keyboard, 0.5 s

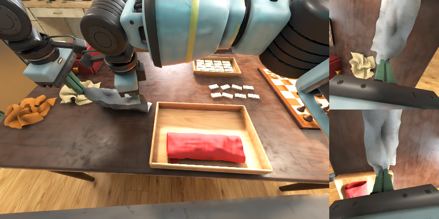R -95 283 282, 0 98 19, -17 -18 97, 2. L -271 263 291, 1 98 18, -5 18 -98, 2. Base. Head -3 52. Camera 424, 0 79 61, 100 0 0

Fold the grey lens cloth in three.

R> a2 f38 s42 k4 q1 x1 L> a2 f44 s49 k4 j1 x1
